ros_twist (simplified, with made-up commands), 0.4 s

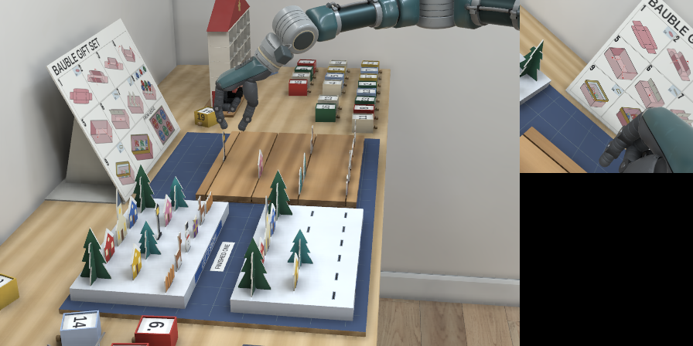R 719 -222 135, 10 2 -99, 99 6 11, 9, tips 15 29 124, 15 64 125, 7 43 74, -10 40 66, -21 39 59. Base. Camera 498 1237 654, 11 -91 -39, -99 -11 -2

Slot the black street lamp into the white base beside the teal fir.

twist: {linear: {x: 0.066, y: -0.156, z: -0.040}, angular: {x: 0.01, y: 0.00, z: -0.55}}
gripper: {position: 0.009}
thumb: {thumb_x: 0.000, thumb_y: 0.000, thumb_z: 0.000}
index: {index_x: 0.000, index_y: 0.000, index_z: 0.000}
middle: {middle_x: 0.000, middle_y: 0.000, middle_z: 0.000}
ring: {ring_x: 0.000, ring_y: 0.000, ring_z: 0.000}
little: {little_x: 0.000, little_y: 0.000, little_z: 0.000}
cmd_vel: {linear: {x: 0.000, y: 0.000}, angular: {z: 0.000}}
